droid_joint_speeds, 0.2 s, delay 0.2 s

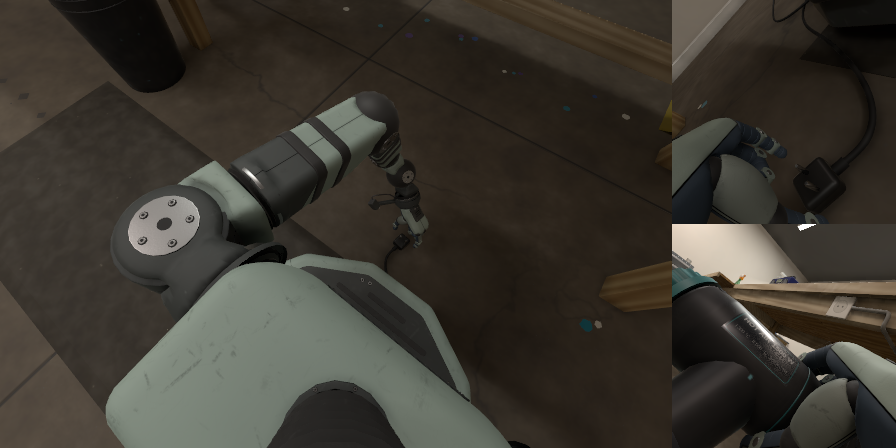R joints 129 120 89 118 60 -67 -94, 272 -336 490, 10 75 -66, 48 55 69, 59, tips 13 5 104, 19 82 106, 3 72 105, -12 68 104. L joints 85 -6 -8 63 -50 -22 -70, 433 54 44, -14 1 -99, 15 99 -1, 42, tips 12 -2 104, 13 -76 105, 5 -37 63, -9 -34 55. Torso joints 74. Base. Head 39 67. Camera 98 25 790, 30 26 -92, 63 -78 -1

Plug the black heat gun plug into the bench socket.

[0.00, 0.00, 0.00, 0.00, 0.00, 0.00, 0.00, 0.45, 0.000, 0.000, 0.000, 0.000, 0.000, 0.000, 0.000, 0.000, 0.000, 0.000, 0.000, 0.000, -0.04, 0.02, 0.02, -0.04, 0.02, -0.01, 0.03, 0.48, 0.000, 0.000, 0.000, 0.000, 0.000, 0.000, 0.000, 0.000, 0.000, 0.000, 0.000, 0.000, 0.000, 0.000, 0.000, 0.00, 0.00, 0.00]
